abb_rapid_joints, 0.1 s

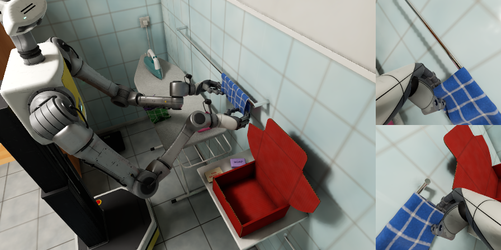R joints 24 20 -26 92 -28 -49 146, 793 -198 260, 84 50 -22, 48 -87 -13, 27, tips 15 29 134, 25 72 136, 7 72 135, -11 73 131. L joints 33 6 -36 80 -32 -44 149, 796 -12 257, 68 -71 -18, -69 -71 18, 26, tips 15 -30 134, 25 -71 136, 7 -72 135, -11 -72 131. Torso joints 898. Base. Camera 283 -881 999, 24 67 -70, 92 -39 -6
T_ROB_R: MoveAbsJ [24.1,19.7,-26.0,91.6,-27.9,-48.6,145.9], vmax, fine, tool0;
T_ROB_R: g_MoveTo 26.7;
T_ROB_R: Set_thumb [15.1,29.2,133.9];
T_ROB_R: Set_index [24.6,72.1,135.6];
T_ROB_R: Set_middle [6.6,72.1,135.4];
T_ROB_R: Set_ring [-11.5,72.7,131.2];
T_ROB_L: MoveAbsJ [32.6,5.8,-36.0,80.1,-31.6,-43.7,148.7], vmax, fine, tool0;
T_ROB_L: g_MoveTo 25.6;
T_ROB_L: Set_thumb [15.1,-29.7,134.1];
T_ROB_L: Set_index [24.7,-71.5,135.6];
T_ROB_L: Set_middle [6.5,-71.7,135.2];
T_ROB_L: Set_ring [-11.2,-72.1,131.3];
Set_torso [897.7];
Set_base [0.0,0.0,0.0];

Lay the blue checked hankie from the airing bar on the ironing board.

T_ROB_R: g_MoveTo 23.8;
T_ROB_R: Set_thumb [15.1,30.7,133.9];
T_ROB_R: Set_index [24.6,70.1,135.6];
T_ROB_R: Set_middle [6.6,71.1,135.4];
T_ROB_R: Set_ring [-11.5,71.2,131.2];
T_ROB_L: MoveAbsJ [32.5,5.9,-36.0,80.2,-31.6,-43.7,148.7], vmax, fine, tool0;
T_ROB_L: g_MoveTo 22.0;
T_ROB_L: Set_thumb [15.1,-32.7,134.1];
T_ROB_L: Set_index [24.7,-69.5,135.6];
T_ROB_L: Set_middle [6.5,-70.7,135.2];
T_ROB_L: Set_ring [-11.2,-70.1,131.3];
